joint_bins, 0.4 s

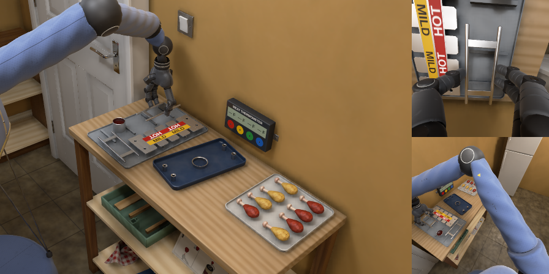R joints 121 -8 -122 86 -56 34 58, 735 234 62, -2 -2 -100, -60 80 0, 62, tips 0 -42 176, 15 42 178, -15 42 177. Torso joints 575. Base. Camera 700 -1428 1103, 11 81 -58, 99 -9 6

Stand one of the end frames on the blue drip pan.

140 165 128 166 140 89 132 78 128 128 128 128 128 128 128 128 128 128 128 128 128
